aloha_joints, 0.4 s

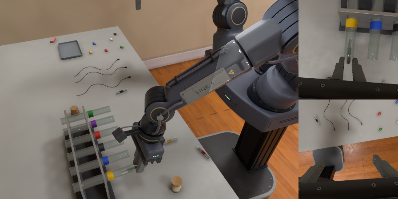R joints -2 11 -13 85 -17 82 -9, 431 -360 326, 0 0 -100, 0 -100 0, 110. L joints 7 44 4 85 -36 39 22, 593 260 95, 25 2 -97, 7 -100 0, 17. Torso joints 533. Camera 686 644 696, -23 -71 -66, -95 30 1
[0.129, 0.769, 0.063, 1.487, -0.620, 0.678, 0.384, 0.15, -0.035, 0.188, -0.227, 1.475, -0.305, 1.423, -0.150, 1.00, 0.533]

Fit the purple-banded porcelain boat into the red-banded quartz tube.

[0.123, 0.755, 0.055, 1.520, -0.625, 0.661, 0.398, 0.15, -0.035, 0.188, -0.227, 1.475, -0.305, 1.423, -0.150, 1.00, 0.533]
